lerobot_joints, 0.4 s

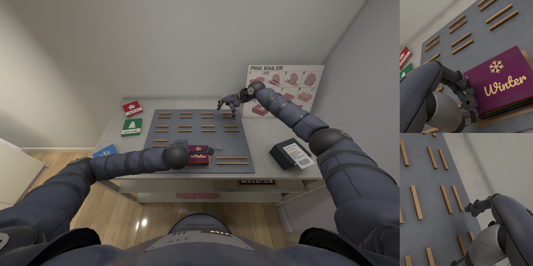R joints 64 31 -65 66 76 -54 -18, 679 -151 90, 1 1 -100, 71 70 2, 96, tips 15 -9 124, 24 102 126, 6 102 125, -10 40 66, -21 39 59. L joints 46 29 -77 128 15 -106 88, 411 67 74, 0 0 -100, -99 -16 0, 18, tips 15 -30 124, 23 -64 125, 6 -63 125, -10 -42 56, -22 -42 51. Torso joints 711. Base. Head 0 52. Camera 125 0 615, 61 0 -79, 0 -100 0
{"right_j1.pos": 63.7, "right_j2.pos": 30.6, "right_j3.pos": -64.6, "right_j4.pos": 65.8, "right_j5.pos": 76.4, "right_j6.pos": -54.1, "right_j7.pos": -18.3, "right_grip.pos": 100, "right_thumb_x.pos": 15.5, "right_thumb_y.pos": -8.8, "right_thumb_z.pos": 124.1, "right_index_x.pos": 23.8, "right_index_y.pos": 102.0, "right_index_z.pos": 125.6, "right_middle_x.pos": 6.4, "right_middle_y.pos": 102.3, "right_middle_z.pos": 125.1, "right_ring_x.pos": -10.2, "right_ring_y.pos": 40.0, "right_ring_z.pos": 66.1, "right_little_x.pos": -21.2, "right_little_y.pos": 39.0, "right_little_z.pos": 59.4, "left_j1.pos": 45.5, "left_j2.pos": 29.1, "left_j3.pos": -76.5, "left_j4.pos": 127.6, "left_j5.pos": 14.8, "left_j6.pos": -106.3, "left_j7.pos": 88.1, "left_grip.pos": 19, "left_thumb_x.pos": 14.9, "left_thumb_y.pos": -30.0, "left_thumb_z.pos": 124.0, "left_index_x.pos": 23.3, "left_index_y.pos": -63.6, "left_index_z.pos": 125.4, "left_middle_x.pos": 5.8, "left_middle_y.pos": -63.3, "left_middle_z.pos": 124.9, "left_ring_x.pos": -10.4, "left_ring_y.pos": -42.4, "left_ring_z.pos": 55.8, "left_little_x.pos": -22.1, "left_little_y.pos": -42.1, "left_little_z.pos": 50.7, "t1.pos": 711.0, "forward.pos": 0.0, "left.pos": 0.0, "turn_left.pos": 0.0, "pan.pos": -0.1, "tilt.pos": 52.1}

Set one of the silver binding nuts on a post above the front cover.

{"right_j1.pos": 63.7, "right_j2.pos": 30.5, "right_j3.pos": -64.6, "right_j4.pos": 65.5, "right_j5.pos": 76.5, "right_j6.pos": -54.0, "right_j7.pos": -18.5, "right_grip.pos": 100, "right_thumb_x.pos": 15.6, "right_thumb_y.pos": -8.8, "right_thumb_z.pos": 124.1, "right_index_x.pos": 23.7, "right_index_y.pos": 102.3, "right_index_z.pos": 125.6, "right_middle_x.pos": 6.4, "right_middle_y.pos": 102.1, "right_middle_z.pos": 125.0, "right_ring_x.pos": -10.2, "right_ring_y.pos": 40.0, "right_ring_z.pos": 66.2, "right_little_x.pos": -20.9, "right_little_y.pos": 39.0, "right_little_z.pos": 59.4, "left_j1.pos": 53.7, "left_j2.pos": 44.5, "left_j3.pos": -81.5, "left_j4.pos": 128.5, "left_j5.pos": 31.2, "left_j6.pos": -67.4, "left_j7.pos": 50.9, "left_grip.pos": 4, "left_thumb_x.pos": 14.9, "left_thumb_y.pos": -39.0, "left_thumb_z.pos": 122.0, "left_index_x.pos": 22.6, "left_index_y.pos": -58.6, "left_index_z.pos": 124.2, "left_middle_x.pos": 6.8, "left_middle_y.pos": -59.3, "left_middle_z.pos": 123.9, "left_ring_x.pos": -10.6, "left_ring_y.pos": -42.6, "left_ring_z.pos": 55.7, "left_little_x.pos": -21.7, "left_little_y.pos": -42.1, "left_little_z.pos": 50.6, "t1.pos": 712.0, "forward.pos": 0.0, "left.pos": 0.0, "turn_left.pos": 0.0, "pan.pos": 0.0, "tilt.pos": 52.0}
